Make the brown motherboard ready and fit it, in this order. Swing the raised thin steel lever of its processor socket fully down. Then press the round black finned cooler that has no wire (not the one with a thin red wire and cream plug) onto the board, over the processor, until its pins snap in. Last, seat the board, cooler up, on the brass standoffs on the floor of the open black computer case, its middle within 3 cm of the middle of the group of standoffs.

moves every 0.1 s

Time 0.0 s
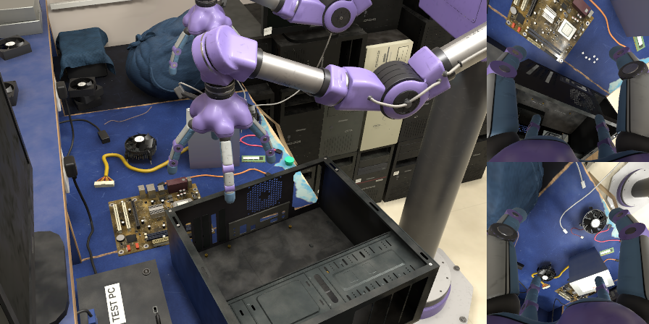C540 R476681582500600500538500407195t500390679i609500679m500609679r391500679 L490681467500600500483500599195t500610679i610500679m500390679r390500679

hold
Lt500491504i495500502m500505502r505500502
Lt500455512i483498507m500517507r517499507
Lt500417508i445496512m499555512r555498512
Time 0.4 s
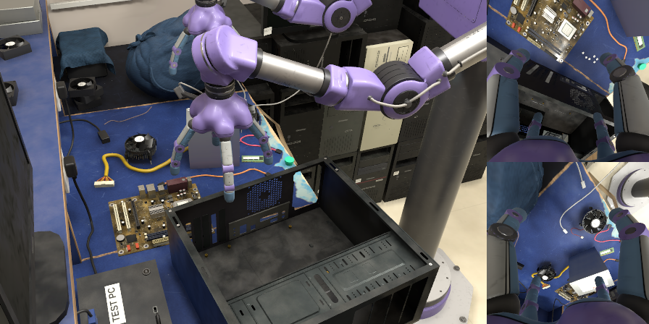C540 R476681582500600500538500407195t500390679i609500679m500609679r391500679 L490681467500600500483500599159t500580689i599499684m500401684r401500684

Lt500394487i434496509m499566509r566497509
Lt500412472i439497502m499561502r561497502
Lt500451476i468498498m500533498r533498498
Li492499499m500508499r508499499
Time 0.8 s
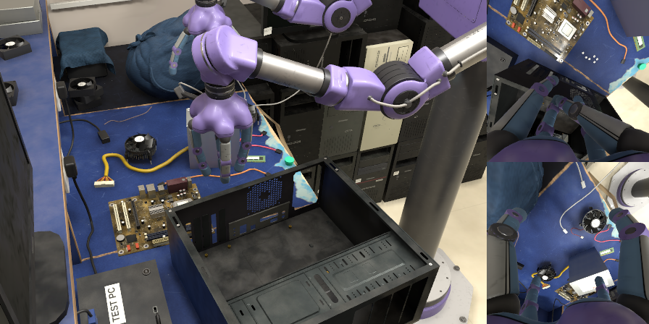C540 R476681582500600500538500407195t500390679i609500679m500609679r391500679 L490681467500600500483500599000t500478665i534495690m499466690r466496690

Lt500494495i500500499m500499499r500500499
Lt500504503i496502490m500504490r504502491
Lt500511508i493504470m501507470r509503470
Lt500516511i501504450m501500451r501503451
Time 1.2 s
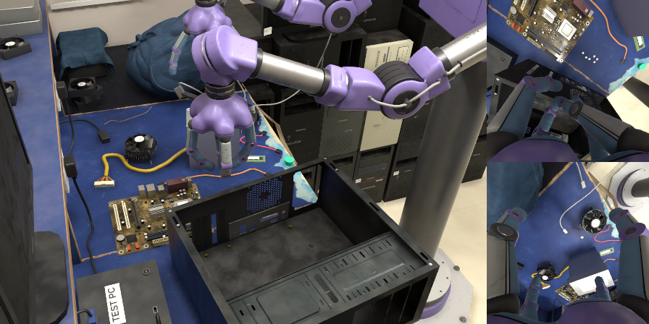C540 R476681582500600500538500407195t500390679i609500679m500609679r391500679 L490681467500600500483500599000t500477664i524498668m499467674r477499668

Lt500524514i508503457m501496457r493502458
Lt500524515m501504468r489501475
Lt500508504m500496488
Lt500502500i503500497r496500496
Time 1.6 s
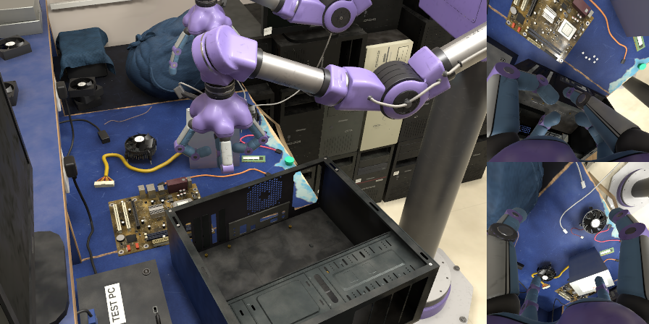C540 R476681582500600500538500407195t500390679i609500679m500609679r391500679 L490681467500600500483500599013t500499678i533500634m500466634r467500634

Lt500501500i501500498m500499497
L498500500501497501500
L496501500502492503500m500500499
L493502500503488504500
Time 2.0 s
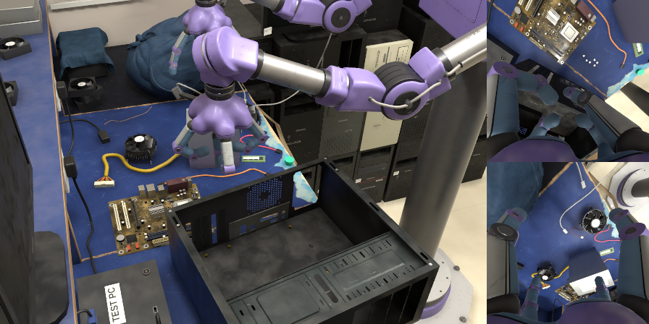C540 R476681582500600500538500407195t500390679i609500679m500609679r391500679 L488682468497600502475498597015t500500678i534500632m500466632r466500632

L492503501504486505500
L491502500504484506500
L491502500504484506500
L490502500504484506500
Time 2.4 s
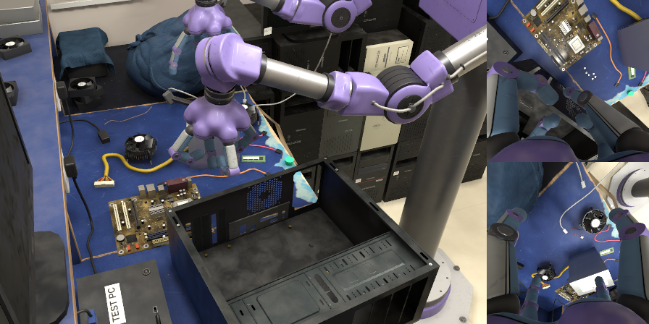C540 R476681582500600500538500407195t500390679i609500679m500609679r391500679 L484683468489599506454489588015t500500678i534500632m500466632r466500632

L491503501505484506500
L491503501505483506500
L491502501504483506500
L491502501504484506500
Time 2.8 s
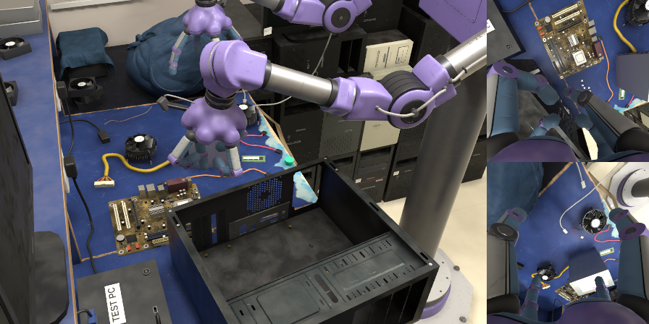C540 R476681582500600500538500407195t500390679i609500679m500609679r391500679 L479683468479597508435479573015t500500678i534500632m500466632r466500632

L491502501504484506500
L491503501505484506500
L490503502505484506500
L491503501504484506500
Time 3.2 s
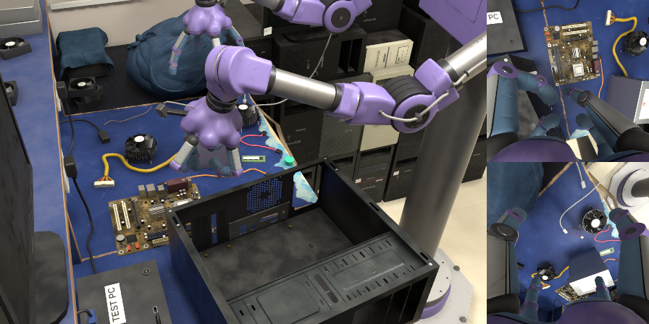C540 R476681582500600500538500407195t500390679i609500679m500609679r391500679 L475685469468595509422469554015t500500678i534500632m500466632r466500632

L491503501504483506500
L491502501504483506500
L490502501504484506500
L491503501504484506500
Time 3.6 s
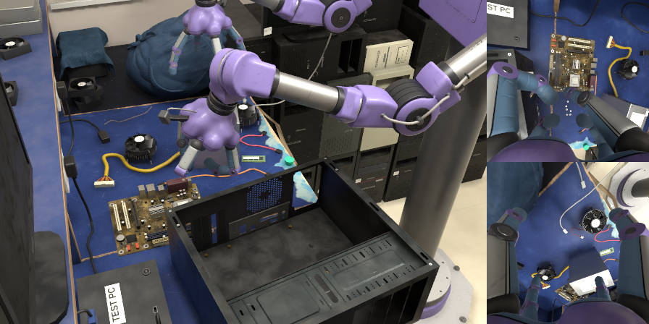C540 R476681582500600500538500407195t500390679i609500679m500609679r391500679 L471686469459591505414460531015t500500678i534500632m500466632r466500632

L491503502504484506500
L491502502504484506500
L491503501504484506500
L490503501504483506500
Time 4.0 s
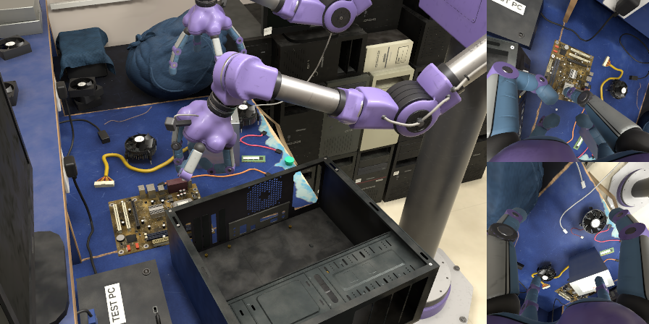C540 R476681582500600500538500407195t500390679i609500679m500609679r391500679 L466687469451587500413451507015t500500678i534500632m500466632r466500632

L490503502504483506500
L489507502503485506500
L487514502503488505500
L484524504502492503500
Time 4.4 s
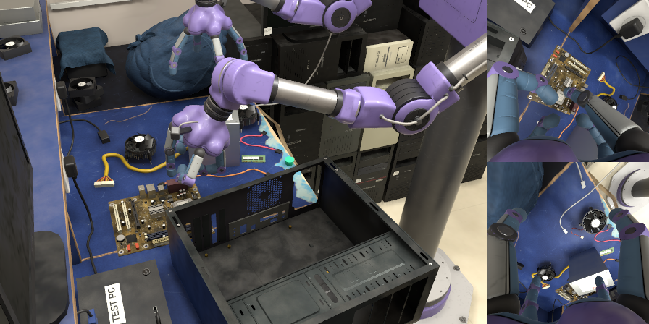C540 R476681582500600500538500407195t500390679i609500679m500609679r391500679 L461691470445584494418445487015t500500678i534500632m500466632r466500632

L480534505500495502500
L479540505499498501500
L479541505
L482535505499500500500
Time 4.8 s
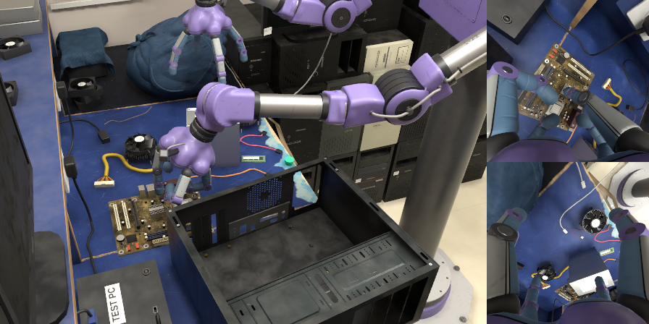C540 R476681582500600500538500407195t500390679i609500679m500609679r391500679 L452708472445583491418445484015t500500678i534500632m500466632r466500632

L486527504498500500500
L491516503
L497507501
hold
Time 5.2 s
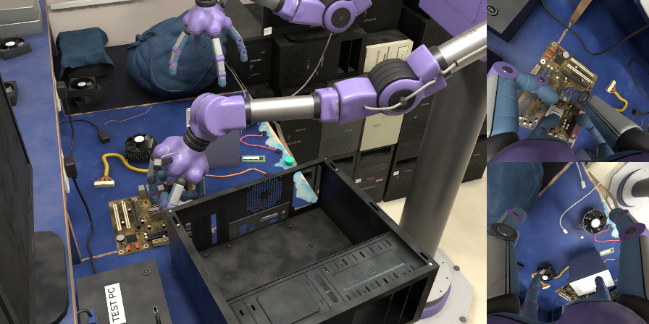C540 R476681582500600500538500407195t500390679i609500679m500609679r391500679 L449713473445583490418444485015t500500678i534500632m500466632r466500632

hold
L500502500
L501511500500500499500
L503519501501500498500
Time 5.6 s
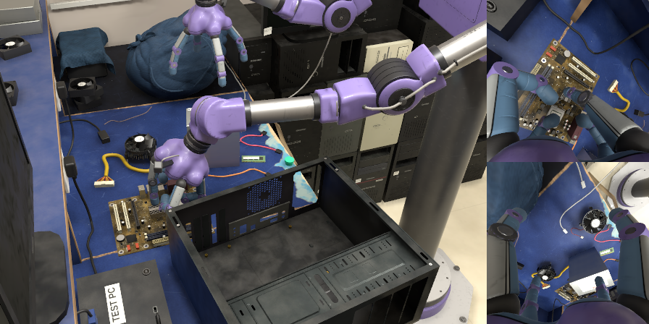C540 R476681582500600500538500407195t500390679i609500679m500609679r391500679 L449716473446584490418445485015t500500678i534500632m500466632r466500632

L508515503501501497500
L512505505500501496500
L517497507500501495500
L521493507501501494500
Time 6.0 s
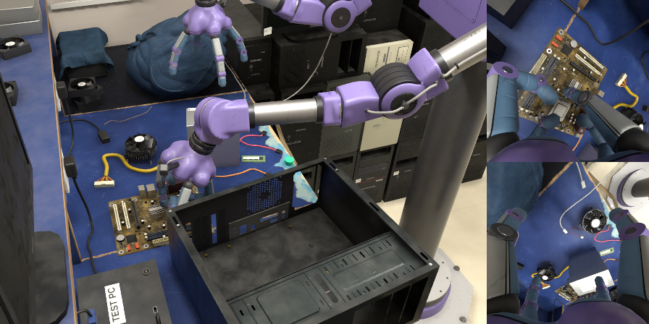C540 R476681582500600500538500407195t500390679i609500679m500609679r391500679 L455718476451587492414450486015t500500678i534500632m500466632r466500632

L523495507501502493500
L522500507501503492500
L520505507501502491500
L518509507502502491500
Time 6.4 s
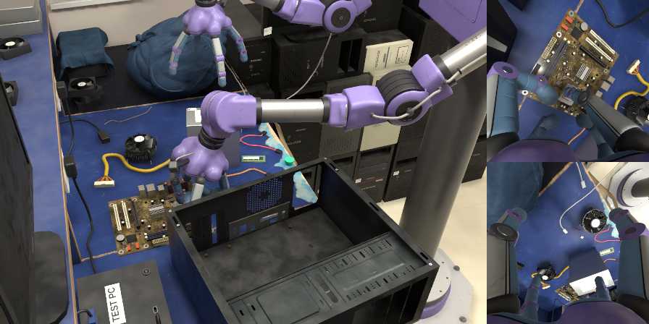C540 R476681582500600500538500407195t500390679i609500679m500609679r391500679 L465719479461592494409460488015t500500678i534500632m500466632r466500632

L515512506501502491500
L513514504501503491500
L509514503501502492500
L506514502501502493500
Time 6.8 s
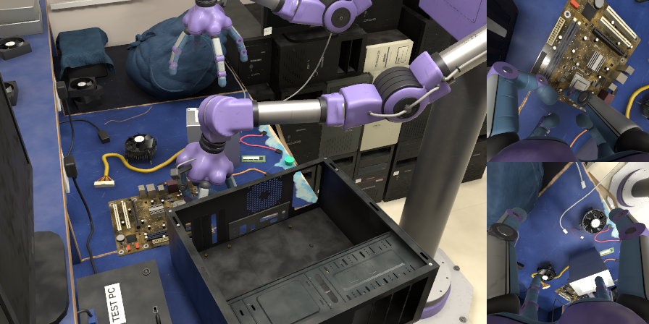C540 R476681582500600500538500407195t500390679i609500679m500609679r391500679 L470725480472596497405472491015t500500678i534500632m500466632r466500632

L504512501
L503508500t500499500
L504510501500500499500t500498500
L504513501t500499500
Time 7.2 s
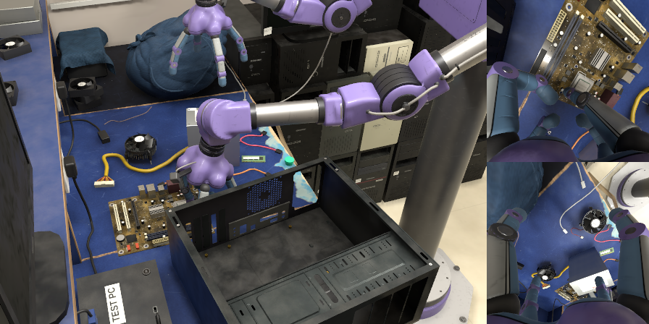C540 R476681582500600500538500407195t500390679i609500679m500609679r391500679 L471727481474596497404473492014t500499679i534500632m500466632r466500632

L504512501
hold
hold
L502496500
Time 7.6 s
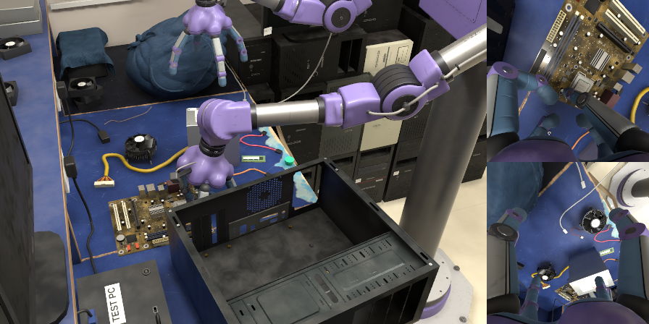C540 R477681582500600500538500407195t500390679i609500679m500609679r391500679 L471727481473596497404473492015t500500679i534500632m500466632r466500632

L500481501
L495470503499506501500
L493470507498511502500
L492475509497515502500
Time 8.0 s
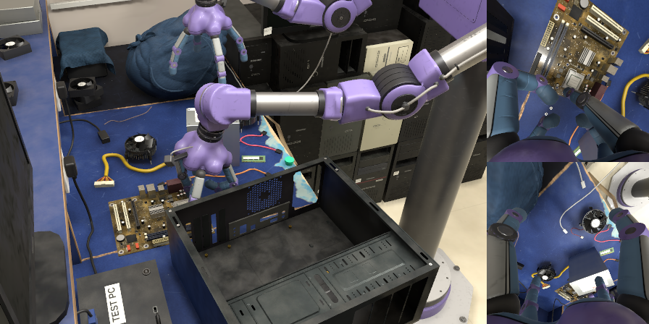C540 R476681582500600500538500407195t500390679i609500679m500609679r391500679 L469716483472596498404472503014t500500679i534500632m500466632r466500632

L491477510497517502500
L492479510497517503500
L492480509497517503500
L492481509497516503500
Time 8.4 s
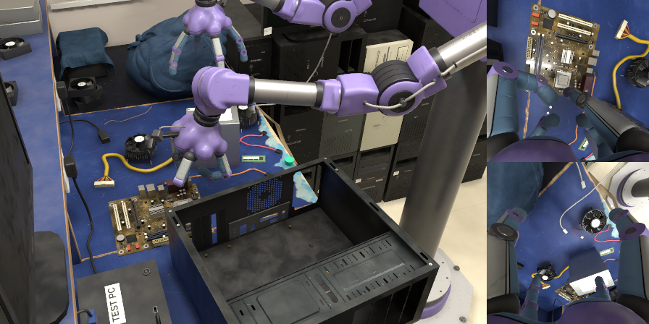C540 R476681582500600500538500407195t500390679i609500679m500609679r391500679 L465707487468595501409469528014t500500679i534500632m500466632r466500632

L493482509497515503500
L494486507498512502500
L496489505499509501500
L498494503
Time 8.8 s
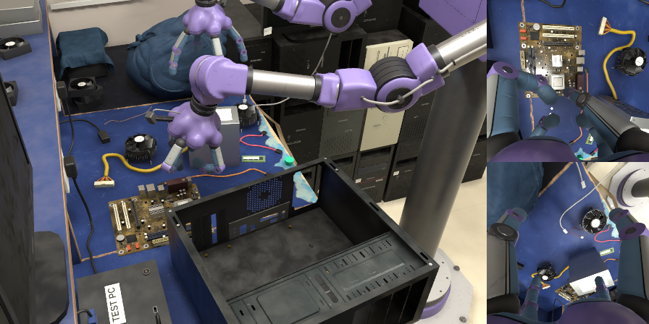C540 R476681582500600500538500407195t500390679i609500679m500609679r391500679 L463701490466594504416468543014t500500679i534500632m500466632r466500632

L499498501500501500500
L500500500
hold
Lt500501501i500500501m500500501r500500501
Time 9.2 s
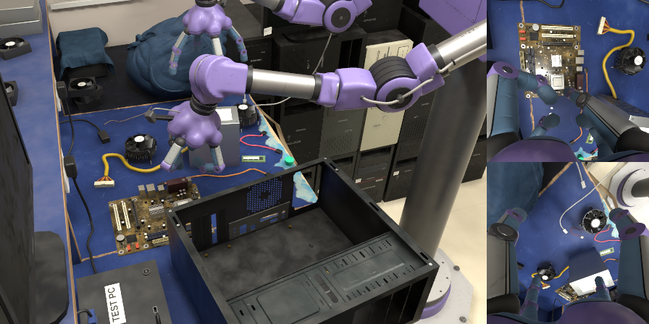C540 R476681582500600500538500407195t500390679i609500679m500609679r391500679 L463701490466594504416468544014t500500679i534500632m500466632r466500632

Lt500516506i504500513m500496513r496500513
Lt500552512i524500537m500476537r476500537
Lt500579507i555500544m500445544r445500544
Lt500585494i568500529m500432529r432500529
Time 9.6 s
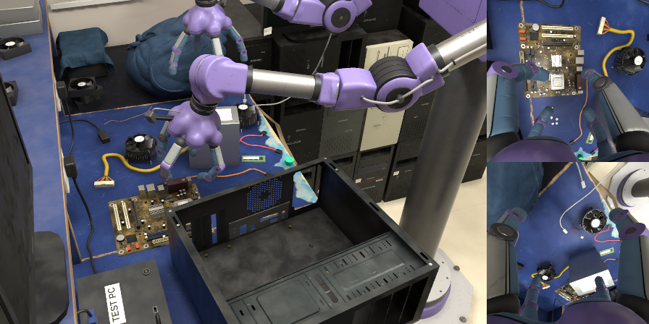C540 R476681582500600500538500407195t500390679i609500679m500609679r391500679 L463701490466594504416468543121t500567691i573500677m500427677r427500677

Lt500554490
Lt500526491m500478499
Lt500510495i507500498m500493498r493500498
Lt500506497i503500499m500497499
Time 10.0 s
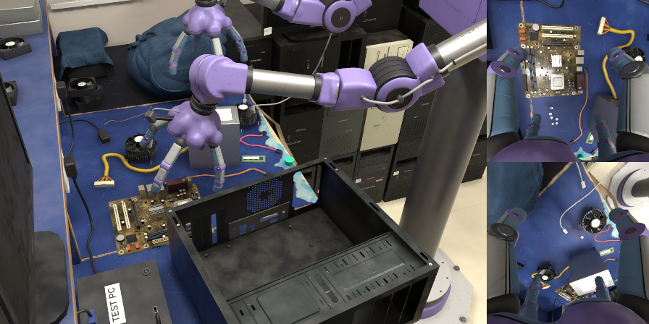C540 R476681582500600500538500407195t500390679i609500679m500609679r391500679 L463701490466594504416468543195t500608679i609500679m500391679r391500679

Lt500503499
hold
Rt500501500i499500500m500499500r501500500 Lt500498500i498500500m500502500r502500500
Rt500512500i488500500m500488500r512500500 Lt500487500i488500500m500513500r513500500
Li488500500
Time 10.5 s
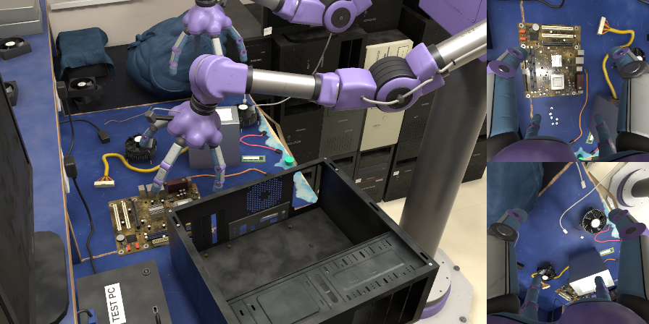C540 R476681582500600500538500407191t500395679i605500679m500605679r395500679 L463701490466594504416468543190t500605679i605500679m500395679r395500679

Rt500510499i490500499m500490499r510500499 Lt500490500i489500500m500511500r512500500
Rt500506499i490500499m500490499r510500499 Lt500494500i489500500m500512500r512500500
Rt500505500i489500500m500489500r511500500 Lt500495500i488500500m500512500r512500500
Rt500505500i489500500m500489500r511500500 Lt500495500i489500500m500512500r512500500
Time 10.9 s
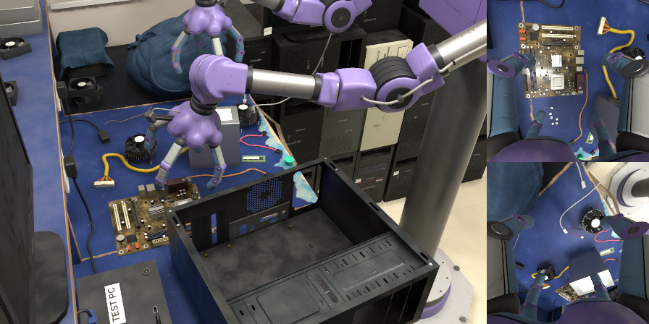C540 R476681582500600500538500407163t500407679i590500679m500590679r410500679 L463701490466594504416468543161t500593679i589500679m500412679r412500679

Rt500507500i494500500m500494500r506500500 Lt500493500i489500500m500512500r512500500
Rt500508500i497500500m500497500r503500500 Lt500492500i488500500m500512500r512500500
Rt500502501i491500501m500491501r509500501 Lt500491500i488500500m500512500r512500500
Rt500515501i471500499m500471499r529500499 Lt500491500i488500500m500512500r512500500
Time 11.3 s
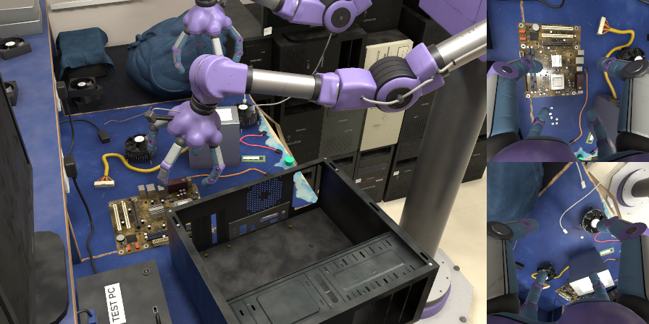C540 R476681582500600500538500407148t500414679i582500679m500582679r418500679 L463701490466594504416468543137t500583679i575500679m500426679r427500679

Rt500503500i494500500m500494500r506500500 Lt500491500i488500500m500512500r512500500
Ri510500499m500510499r490500499 Lt500491500i488500500m500512500r512500500
Ri517500500m500517500r483500500 Lt500491500i488500500m500512500r512500500
Lt500489500i488500500m500512500r512500500
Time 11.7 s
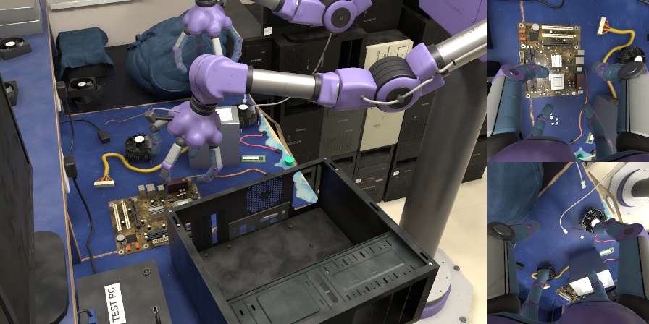C540 R476681582500600500538500407142t500418679i580500679m500580679r420500679 L463701490466594504416468543111t500571679i561500679m500441679r441500679

Rt500499500 Lt500488500i488500500m500512500r512500500
Lt500488500i488500500m500512500r512500500
Lt500488500i488500500m500512500r512500500
Lt500487500i487500500m500512500r511500500
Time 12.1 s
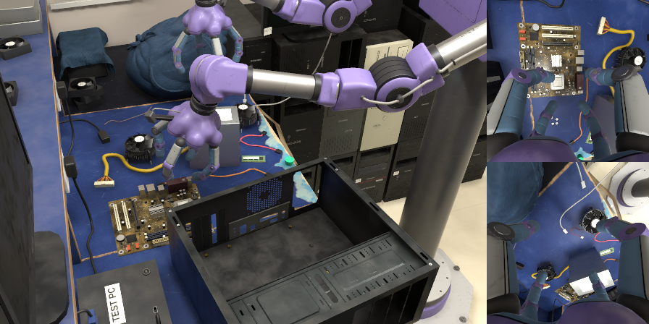C540 R476681582500600500538500407146t500417679i583500679m500583679r417500679 L463701490466594504416468543081t500556679i546500679m500455679r456500679

Lt500487500i494500500m500506500r505500500
Lt500487500i494500500m500505500r504500500
Lt500498499i497500499m500503499r502500499
Lt500490496i482500493m500517493r518500493
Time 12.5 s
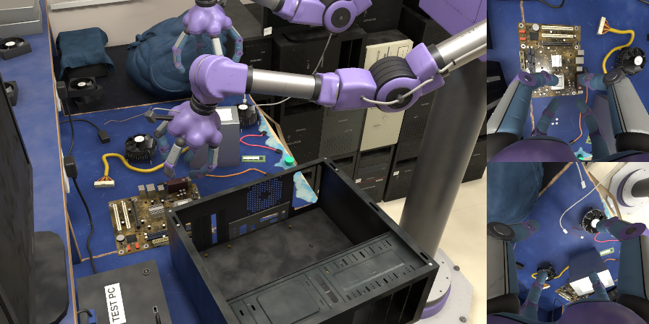C540 R476681582500600500538500407146t500417679i583500679m500583679r417500679 L463701490466594504416468543059t500542679i537500679m500463679r462500679

Lt500495500i499500500m500501500r501500500
Lt500489497i488500495m500512495r512500495
Lt500481492i477500488m500523488r523500488
Lt500502502i507500503m500493503r493500503
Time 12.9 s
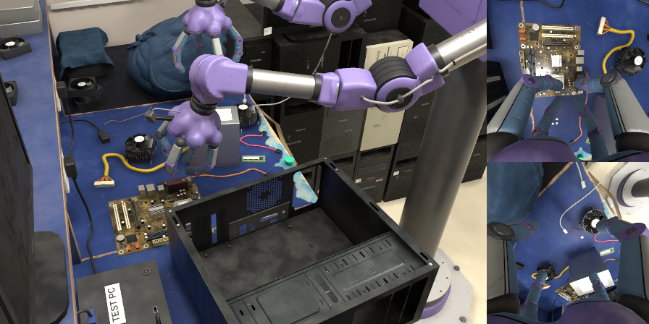C540 R476681582500600500538500407146t500417679i583500679m500583679r417500679 L463701490466594504416468543029t500528674i521500672m500480672r479500672

R498503501500495501500 Lm500484507
R496508502501487502500 Lt500511505i519500508
R492515503503477504500 Li507500502r493500502
R486520504504467507500
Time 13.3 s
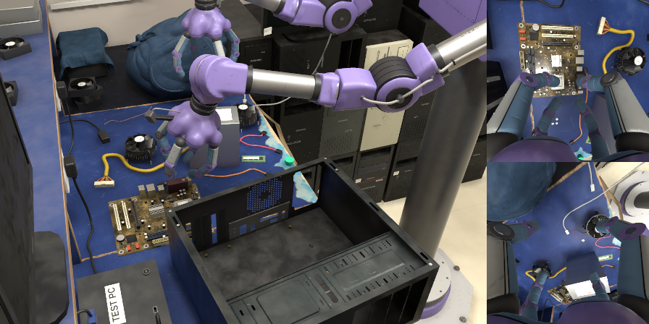C540 R474685583497600502555503416146t500417679i583500679m500583679r417500679 L463701490466594504416468543052t500536679i536500679m500465679r464500679

R481522505505463509500
R476520506507463511500
R472516506509464513500
R469512506510466515500
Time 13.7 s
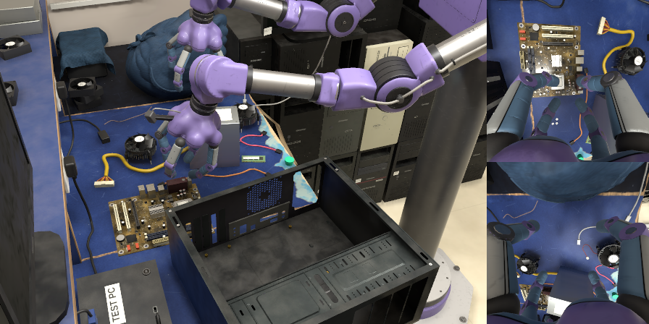C540 R464693586481598506588520458146t500417679i583500679m500583679r417500679 L463701490466594504416468543053t500536679i536500679m500464679r464500679

R466507508513468516500 L500501501
R463501509515470518500
R461493510518471519500
R459485512521473519500
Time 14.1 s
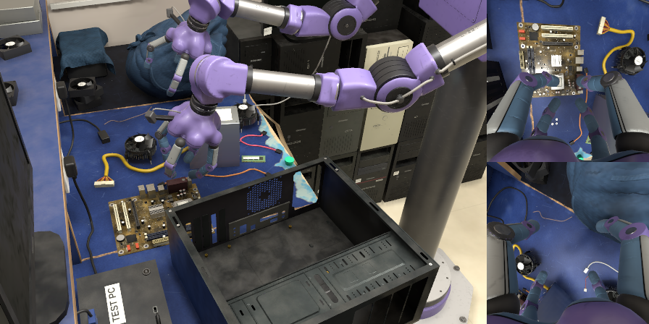C540 R448693589455588511589545507146t500417679i583500679m500583679r417500679 L463701490466594504416468543053t500536679i536500679m500464679r464500679

R458478512523475519500 L499501501
R459473511525476520500
R461470509527477520500 L500501501
R464468506529479520500 L500501501
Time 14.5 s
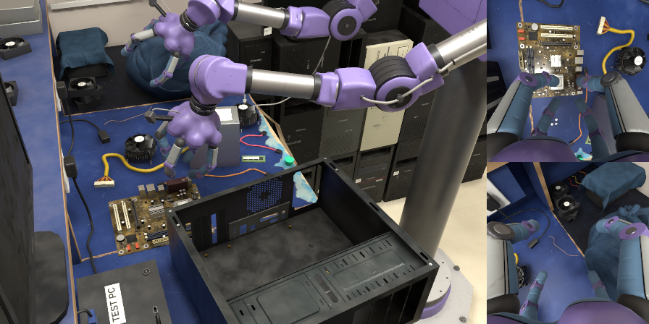C540 R429682594428567518564554554146t500417679i583500679m500583679r417500679 L463702490466594504416468543053t500536679i536500679m500464679r464500679

R467466502530480519500 L500502501
R471464498531480519500 L499502501
R475463494532481518500 L499502501
R480464489533482518500 L499502502
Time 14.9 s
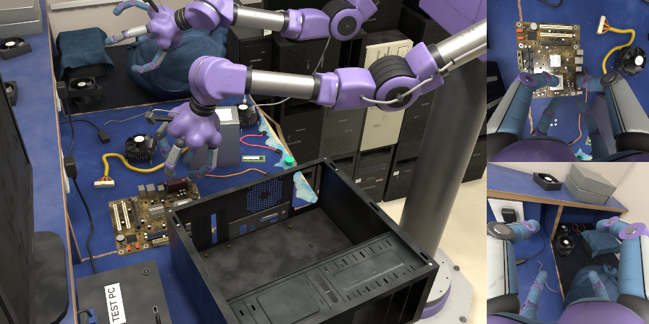C540 R416667594409537518531533589146t500417679i583500679m500583679r417500679 L463702491466594504416468543053t500536679i536500679m500464679r464500679

R484465485534483517500 L500502502
R489467483535485516500 L500502502
R492469482536487516500 L499503502
R496473480536488515500 L499503502
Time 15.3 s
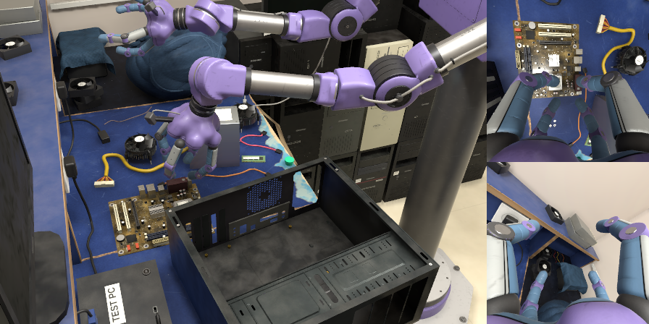C540 R410651586401508508507487599146t500417679i583500679m500583679r417500679 L462704492466594504416468544053t500536679i536500679m500464679r464500679

R499478477537489513500 L499503502
R501482475538490512500 L500504503
R503488472538490511500 L500504503
R504494470537490510500 L499504503
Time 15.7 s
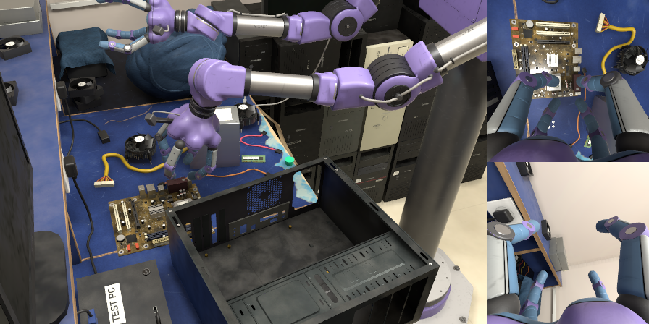C540 R410643575401490492500436577146t500417679i583500679m500583679r417500679 L462705493466594504416468543053t500536679i536500679m500464679r464500679

R506502468537490509500 L499504503
R507509466538489508500 L499505504
R508518467538488507500 L499505504
R509526468538488506500 L499505504
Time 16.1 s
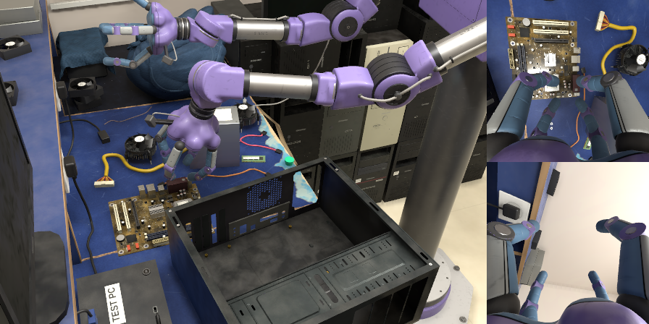C540 R413646560405488470502405531146t500417679i583500679m500583679r417500679 L462707494466594504416468544053t500536679i536500679m500464679r464500679

R511534471537488505500 L499505504
R512539474536487504500 L499506505
R513544479534487503500 L498505505
R513546484532488502500 L499506505
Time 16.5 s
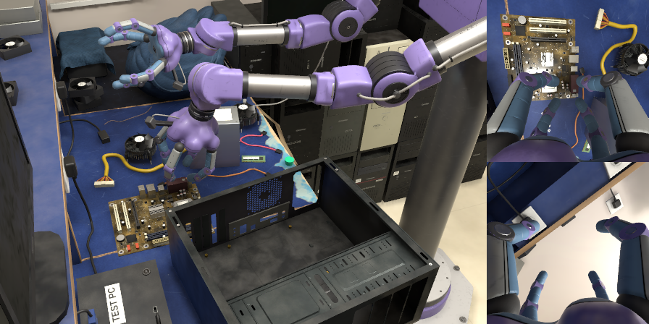C540 R419663548413504451508403478146t500417679i583500679m500583679r417500679 L461709496466594504416468544053t500536679i536500679m500464679r464500679

R514546489530489501500 L499506504
R514544495529489500500 L499507504
R512539499524490500500 L499506505
R508531501518492500500 L499506505
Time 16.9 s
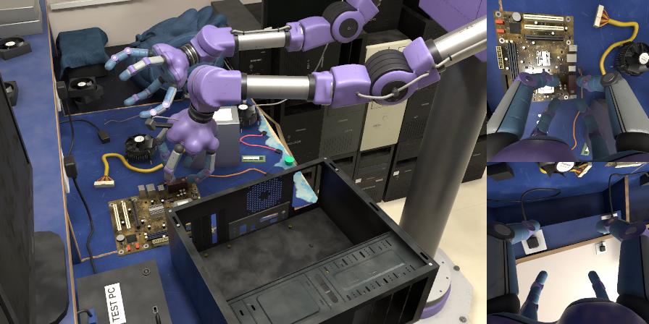C540 R425683545421525444517420442146t500417679i583500679m500583679r417500679 L461712498466594504416468543053t500536679i536500679m500464679r464500679

R506525502513494499500 L498506504
R505519502510496499500 L499506504
R504515501508497499500 L499505505
R503512501506497500500 L499506505
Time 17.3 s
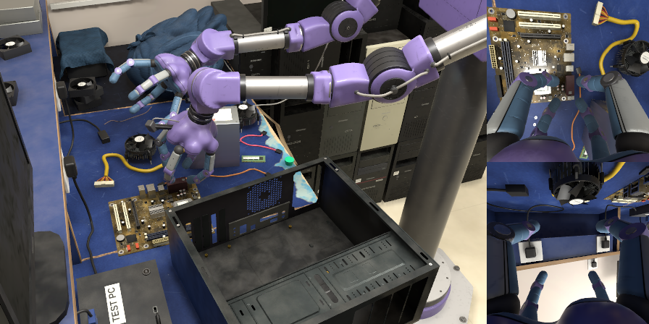C540 R427692545425534443521431431146t500417679i583500679m500583679r417500679 L460715500466594504416468543053t500536679i536500679m500464679r464500679

R502509501505498500500 L498506504
R502507501 L499505504
R501503499501500500500 L499504504
L499504504
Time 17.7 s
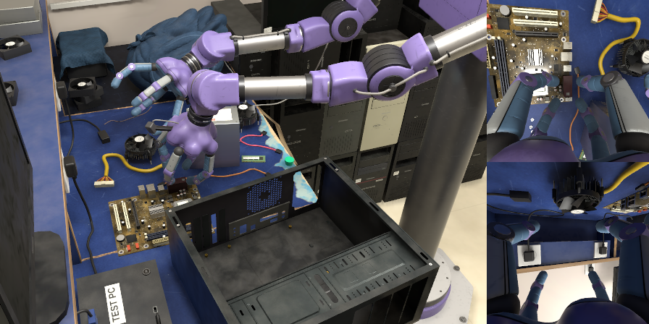C540 R428695545426537444522434428146t500417679i583500679m500583679r417500679 L460717502466594504416468543053t500536679i536500679m500464679r464500679

L499504503
L500503502
L500502502
hold
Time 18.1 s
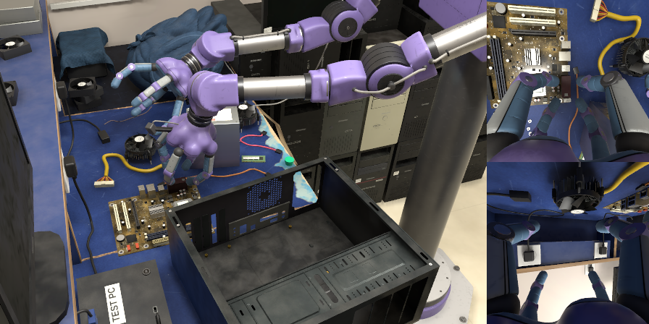C540 R428695545426537444522434428146t500417679i583500679m500583679r417500679 L459718503466594504416468543053t500536679i536500679m500464679r464500679

L500501501
hold
hold
R500501499
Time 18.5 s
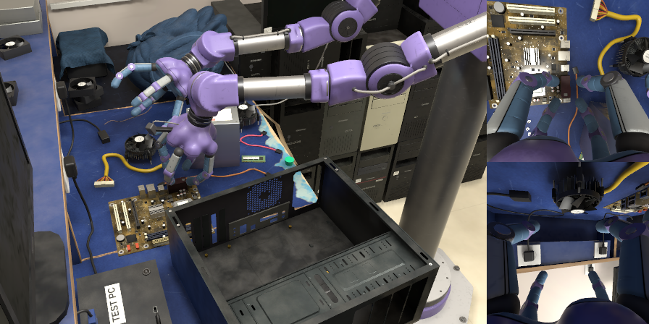C540 R428695545426537444522434428146t500417679i583500679m500583679r417500679 L459718503466594504416468543053t500536679i536500679m500464679r464500679

R500507493501499500500
R500513486
R499516484500499499500
R500516487 L500501500
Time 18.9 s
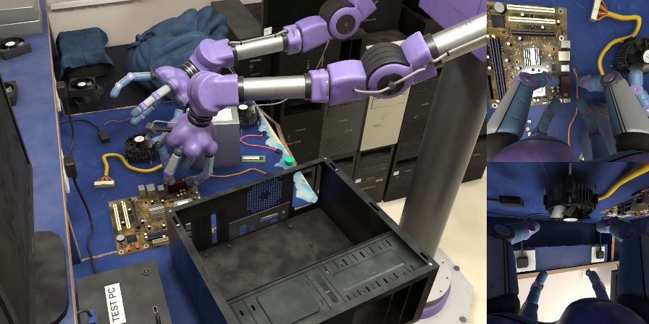C540 R428700540427537443523434428146t500417679i583500679m500583679r417500679 L459718503466594504416468543053t500536679i536500679m500464679r464500679

R500514492500499500500 L500507500
R500514496 L500512499
R499514499 L500512499
R501516500 L500510500
